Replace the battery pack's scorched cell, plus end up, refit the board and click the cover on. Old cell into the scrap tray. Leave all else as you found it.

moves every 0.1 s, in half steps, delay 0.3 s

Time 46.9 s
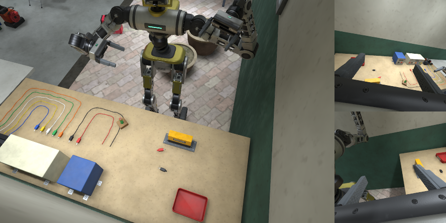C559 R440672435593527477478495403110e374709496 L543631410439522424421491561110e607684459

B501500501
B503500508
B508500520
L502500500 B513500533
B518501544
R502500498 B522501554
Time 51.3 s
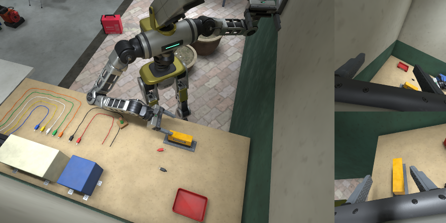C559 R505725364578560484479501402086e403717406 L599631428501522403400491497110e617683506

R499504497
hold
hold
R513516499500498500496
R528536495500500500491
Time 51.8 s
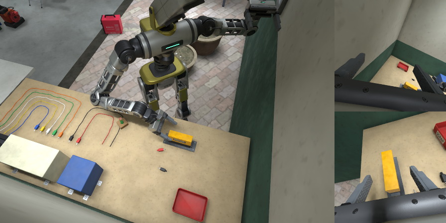C559 R505732361573564477470500405086e405719408 L599631428501522403400491497110e617683506

R543556491
R551566489
R540554491
R523532494
R511514498
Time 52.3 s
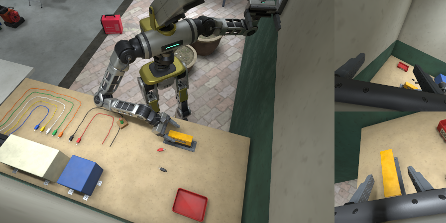C559 R512741360573564477470500405077e413725408 L599631428501522403400491497110e617683506

R506508499
hold
hold
R500500500502500501460
R500500500502500501460
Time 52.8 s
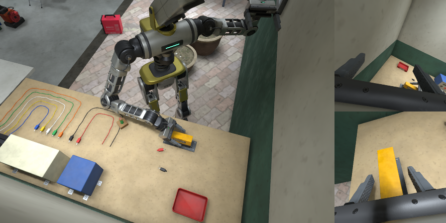C559 R518748359573564477470500405077e417727409 L599631428501522403400491497110e617683506

R500500500500500500460
hold
hold
R500500500500500500460
R500500500500500500463
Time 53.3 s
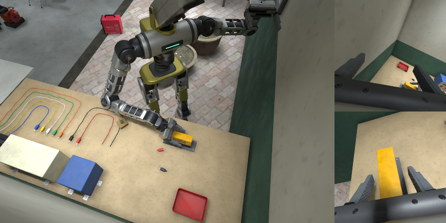C559 R518748359573564477470500405069e417727408 L599631428501522403400491497110e617683506

hold
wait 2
R500486500
R500472500
R500454500
R499454502
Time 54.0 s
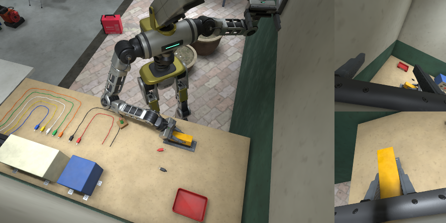C559 R518748359573564477470500405036e417727409 L599631428501522403400491497110e617683506

R500448500
R502440497
R508442481
R515454461
R526474435
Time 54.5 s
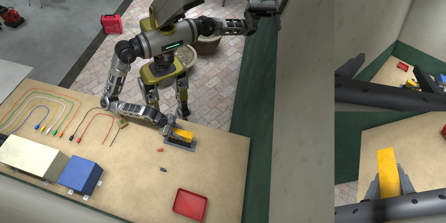C559 R518733359573564477470500405036e418724403 L599631428501522403400491497110e617683506

R532492415
R535504407
R534516409e558490465
R527546426
R517576451
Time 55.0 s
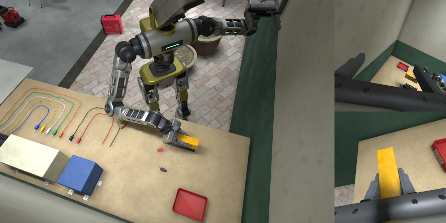C559 R525728341573565478470500405036e429720390 L599631428501522403400491497110e617683506

R507596476
R502602494
R499588502
R499564502
R499540502
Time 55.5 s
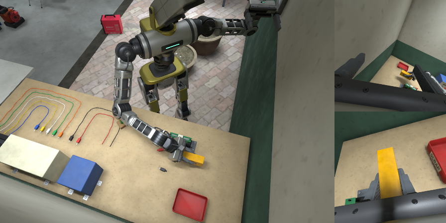C559 R529747329573564477470500405036e437723391 L599631428501522403400491497110e617683506

R499522502
R499512502
R500506500500500500539
hold
hold
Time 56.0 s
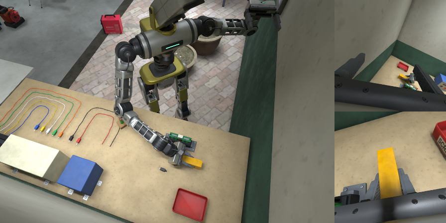C559 R529758329573564477470500405036e438725393 L599631428501522403400491497110e617683506

hold
hold
hold
R497482501
R496458502
R493426503
